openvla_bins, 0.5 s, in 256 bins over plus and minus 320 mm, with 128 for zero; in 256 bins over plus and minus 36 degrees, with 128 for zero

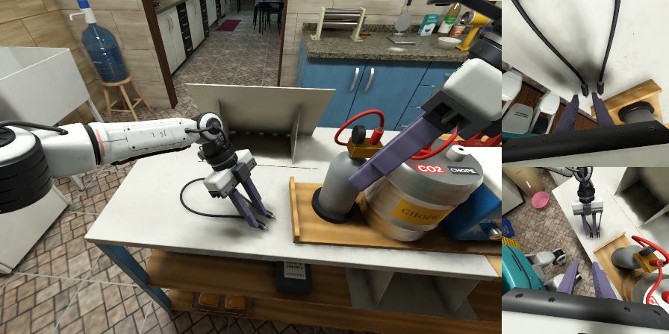R 169 11 318, -37 61 70, 66 -35 66, 33. L 16 128 562, 44 81 38, 55 -58 60, 33. Base. Head -5 44. Camera 526, 0 -72 -70

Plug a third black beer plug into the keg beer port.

128 128 128 128 128 128 65 128 134 134 128 128 128 65 128 128 128 128 128
